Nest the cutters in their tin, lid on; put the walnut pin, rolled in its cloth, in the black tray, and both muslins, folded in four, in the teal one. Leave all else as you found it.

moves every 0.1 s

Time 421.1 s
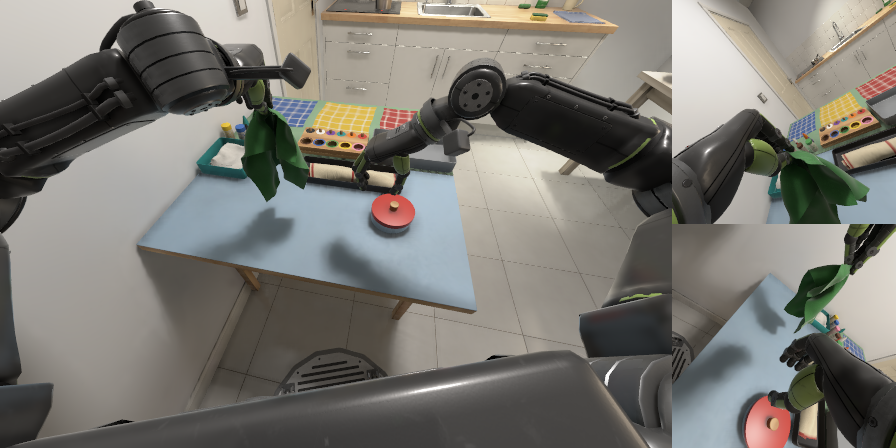C552 R525584339500600500404500528048t515515625i521578625m504579625r488578622l472581609e613549299 L469550357499587550502550414000t512460624i521450625m502450625r487453621l472451609e399544291

hold
hold
hold
hold
hold
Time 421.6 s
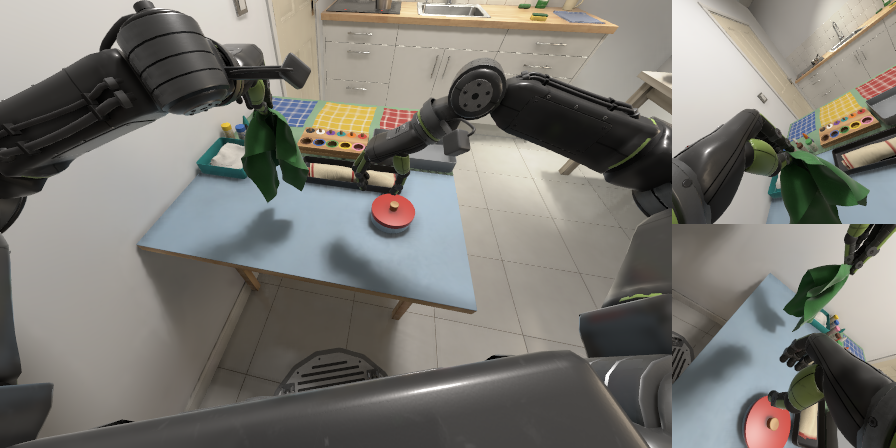C552 R525584339500600500404500528048t515515625i521578625m504579625r488578622l472581609e613549299 L469550357499587550502550414000t512460624i521450625m502450625r487453621l472451609e399544291

hold
hold
hold
hold
hold
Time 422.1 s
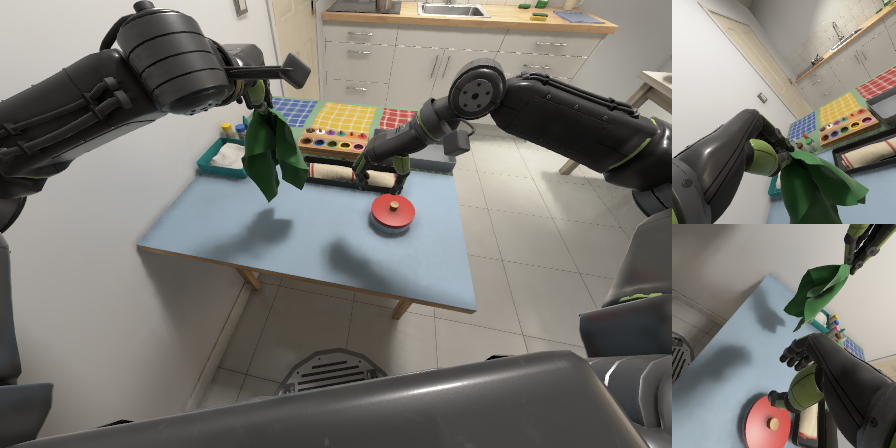C552 R525584339500600500404500528048t515515625i521578625m504579625r488578622l472581609e613549299 L469550357499587550502550414000t512460624i521450625m502450625r487453621l472451609e399544291

hold
hold
hold
R499498499500501501500t500504500i500497500m500497500r500496500l500497500
R499498499499502502500t500506500i500495500m500495500r500495500l500496500
R498497500497503503500r500495500l500496500
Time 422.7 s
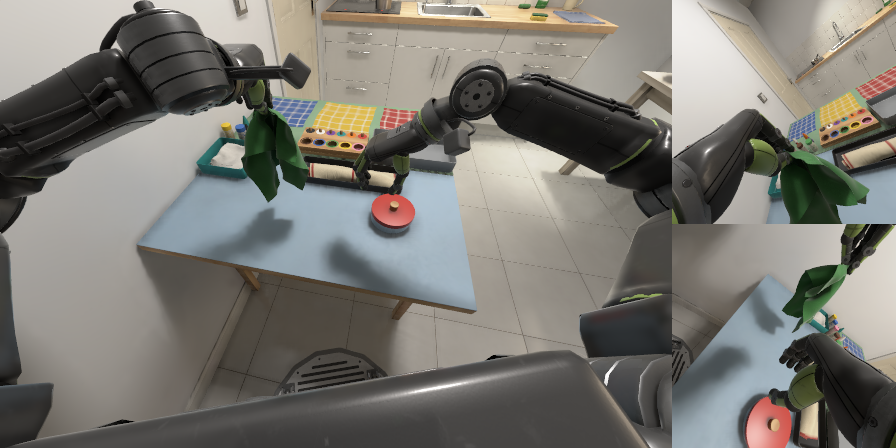C552 R525583339499600499404499529042t515518625i521576625m504576625r488575622l472579609e613549299 L469550357499587550502550414000t512460624i521450625m502450625r487453621l472451609e399544291

R497496501496505505500t500501499i500500501m501500500l500496500
R496496501495507506500t500510498i500496500m500498500
R496496501495508507500t499500500i500499500m500500501
R494494501494509509500t500509499i500495499m500497500
R494493501492510510500t500496501i501500500
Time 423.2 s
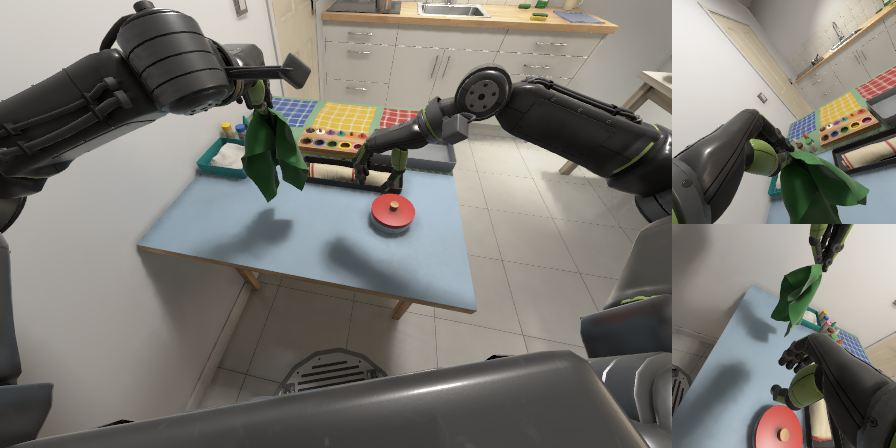C552 R522581340485598490410491542033t515525624i521572625m504574626r488573622l472575609e615551298 L469550357499587550502550414000t512460624i521450625m502450625r487453621l472451609e399544291

R494493502492511511500i500501500
R494494502492512511500
R494494501492512511500i500501500
R493494501492511511500
R493494501492511511500
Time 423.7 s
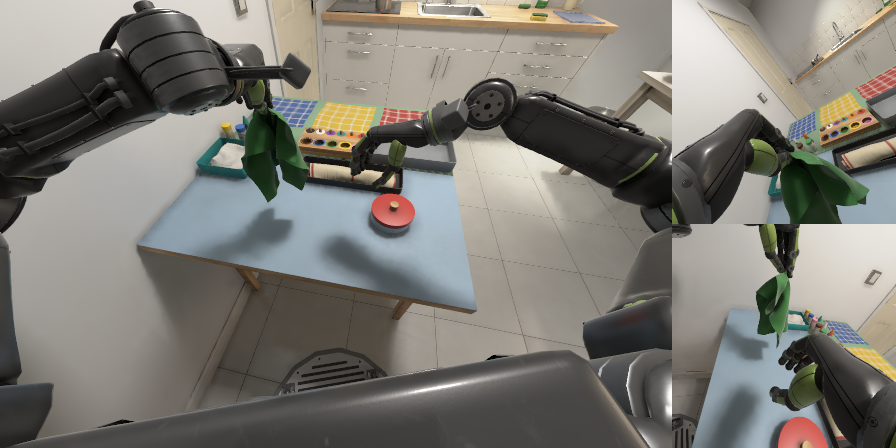C552 R518578341462591481424482562036t515522625i521573625m504572625r488573622l472575609e617553295 L469550357499587550502550414000t512460624i521450625m502450625r487453621l472451609e399544291

R494494502492511511500
R494494501492511511500
R493494501492511511500
R493495501492511511500
R492495500492511510500
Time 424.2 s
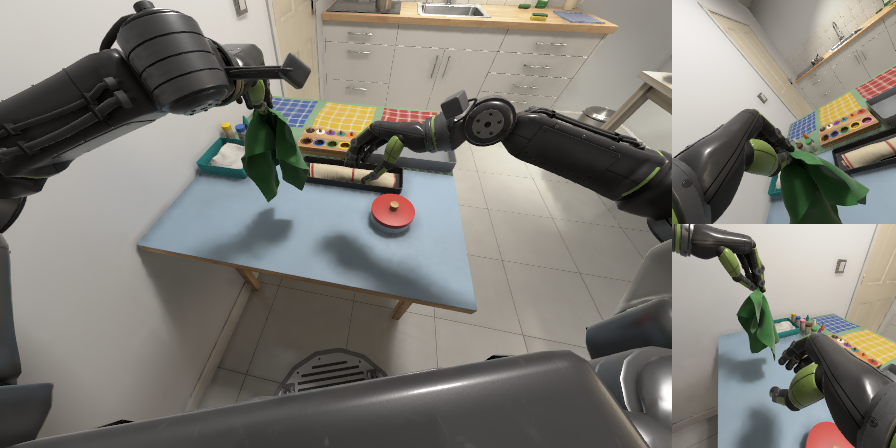C552 R514575343440577478443479580036t515522625i521573625m504572625r488573622l472575609e619555292 L469550358499587550502550414000t512460624i521450625m502450625r487453621l472451609e399544291

R490494500492511510500e502498498
R488493501492512511500e500496500
R487493501492512511500e498496502
R485493500491511511500
R484493499491511511500
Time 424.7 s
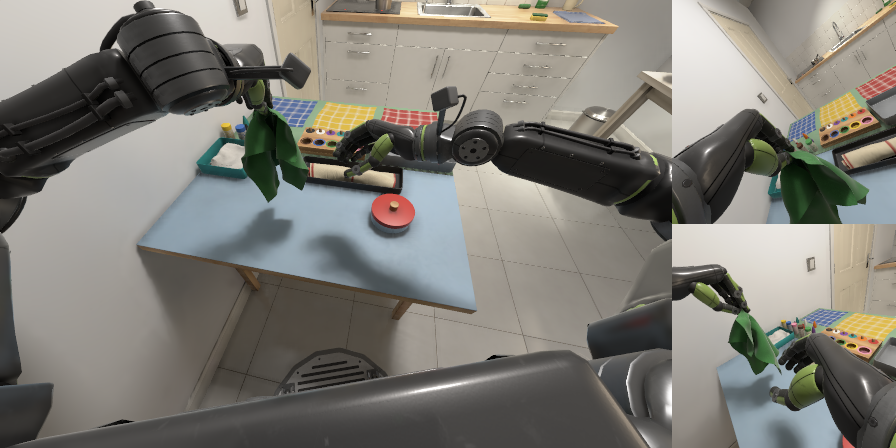C552 R506571344420557483468484594036t515522625i521573625m504572625r488573622l472575609e619554292 L469550358499587550502550414000t512460624i521450625m502450625r487453621l472451609e399544291

R484493500492511511500
R484493499492511511500
R484493499492511510500
R485493500492510509500
R488494501493509509500
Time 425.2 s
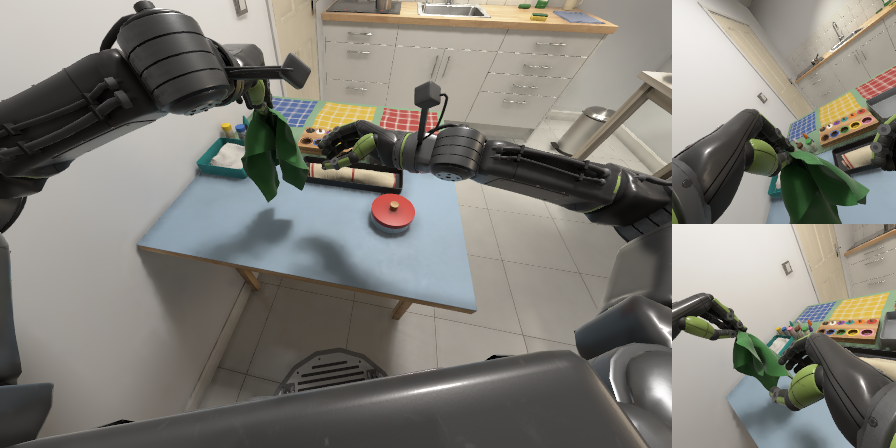C552 R498567344409541491488493599036t515522625i521573625m504572625r488573622l472575609e615560297 L469550358499587550502550414000t512460624i521450625m502450625r487453621l472451609e399544291

R490495500495507507500
R492496499496506506500
R494497499497504504500
R496497499498503502500
hold
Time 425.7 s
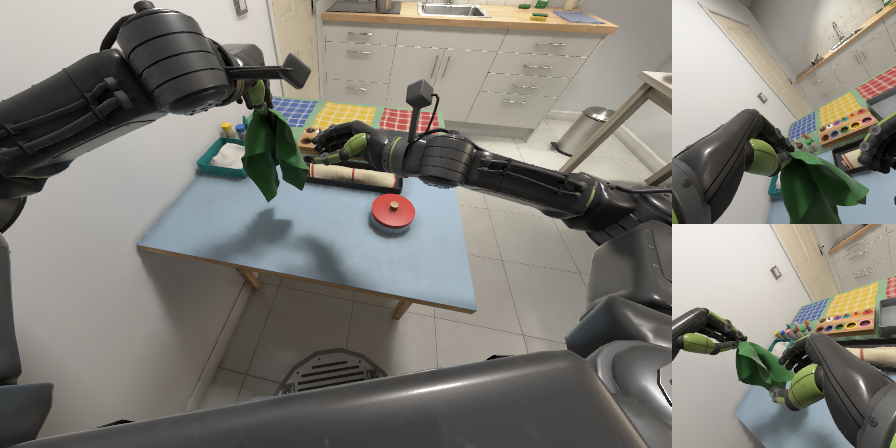C552 R494565345405531499499500600036t515522625i521573625m504572625r488573622l472575609e612566300 L469550358499587550502550414000t512460624i521450625m502450625r487453621l472451609e399544291

R499499499500500501500
hold
hold
R498499499t500503500i500497500m500497500r500497500l500497500
R497500499t501509498i499496499m500498499
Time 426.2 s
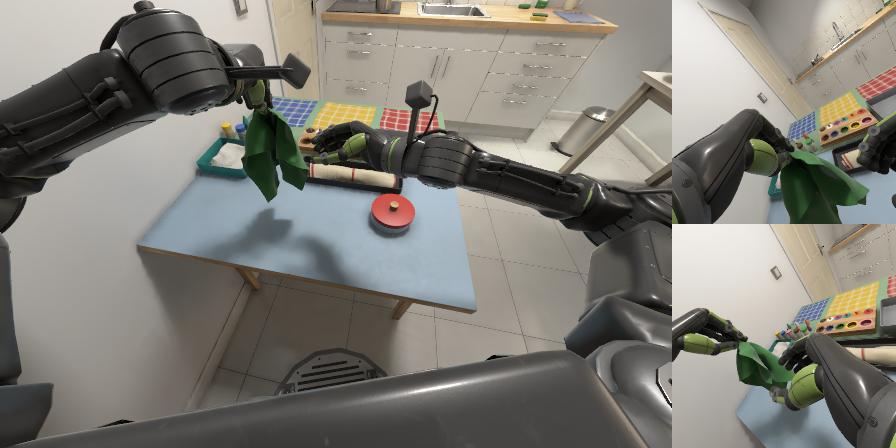C552 R494565345405530498498500600033t515523625i521571625m504571625r488571622l472573609e611567300 L469550358499586550502550414000t512460624i521450625m502450625r487453621l472451609e399544291

R495500499t500502500i500497500m500498500
R494500499t501511497i500495499m500497499
R492500500t499497501i500502501m500501501
R490501500i500501501m500500501
R488501500e489500509
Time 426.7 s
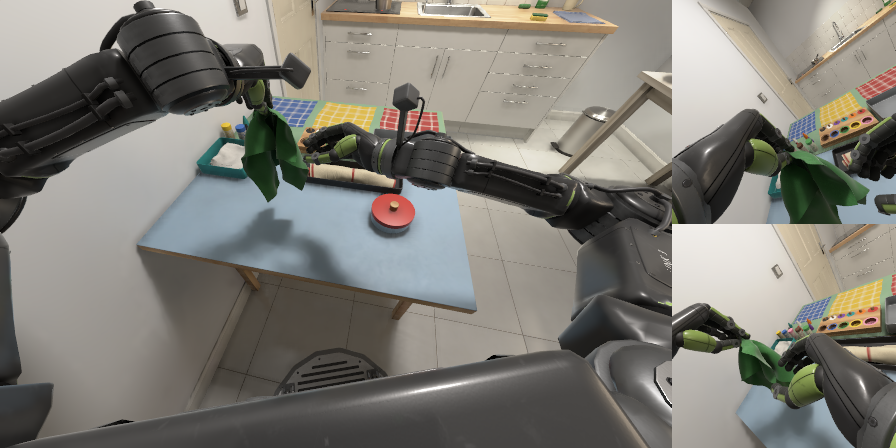C552 R490566345405530498498500600029t515526624i521570626m504570626r488570622l472572609e608568302 L469550358499587550502550414000t512460624i521450625m502450625r487453621l472451609e399544291

R486500500e489500510
R486500499e486502510
R486501498e486505509
R488500498e489506507
R490500498
